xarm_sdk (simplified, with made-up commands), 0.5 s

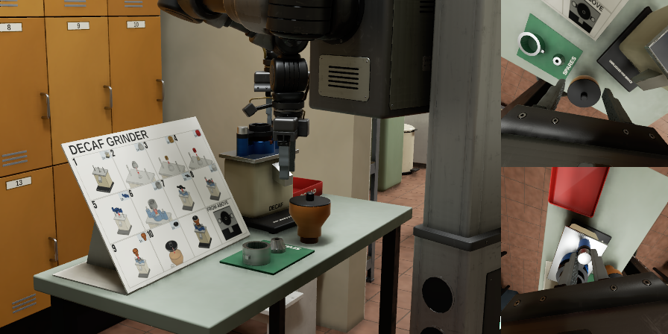R 534 -108 239, 0 0 -100, -67 -74 0, 24. L 346 27 164, 0 0 -100, 62 -78 0, 70. Base. Camera -813 1095 510, 75 -62 -21, -64 -77 0
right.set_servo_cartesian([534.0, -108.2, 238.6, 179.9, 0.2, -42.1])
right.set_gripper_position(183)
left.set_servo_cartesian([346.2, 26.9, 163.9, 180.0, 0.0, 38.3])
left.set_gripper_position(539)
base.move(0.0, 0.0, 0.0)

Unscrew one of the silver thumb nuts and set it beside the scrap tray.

right.set_servo_cartesian([534.2, -108.2, 238.4, 179.9, 0.2, 28.5])
right.set_gripper_position(115)
left.set_servo_cartesian([402.5, 95.6, 151.6, 179.9, -0.1, 23.7])
left.set_gripper_position(301)
